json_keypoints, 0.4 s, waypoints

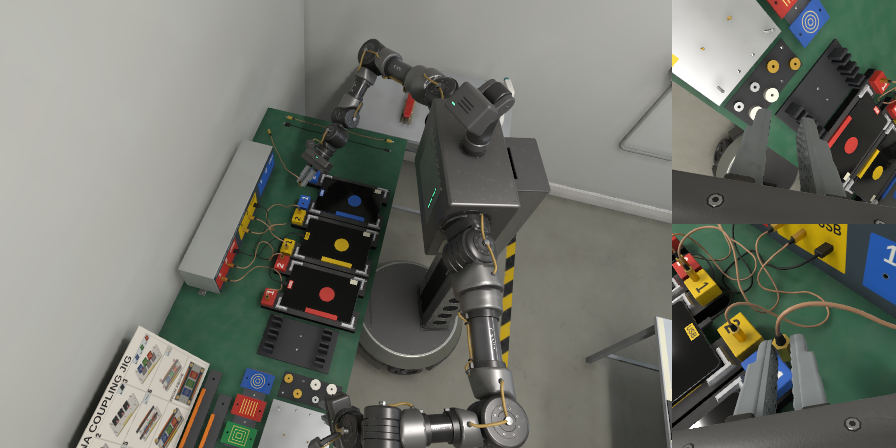R 504 -230 117, 57 60 -56, 71 -71 -4, 12. L 409 587 284, 35 -33 -88, 23 -88 42, 22. Base. Camera 440 757 1475, -4 -51 -86, -100 0 5
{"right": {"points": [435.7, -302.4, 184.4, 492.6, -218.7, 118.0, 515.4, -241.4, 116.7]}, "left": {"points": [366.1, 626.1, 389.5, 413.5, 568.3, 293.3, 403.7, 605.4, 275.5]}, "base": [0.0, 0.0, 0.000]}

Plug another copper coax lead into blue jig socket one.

{"right": {"points": [419.6, -258.1, 145.7, 483.5, -178.5, 81.8, 497.9, -192.7, 81.8]}, "left": {"points": [366.0, 626.3, 389.3, 413.5, 568.5, 293.1, 403.7, 605.5, 275.3]}, "base": [0.1, 0.0, 0.000]}
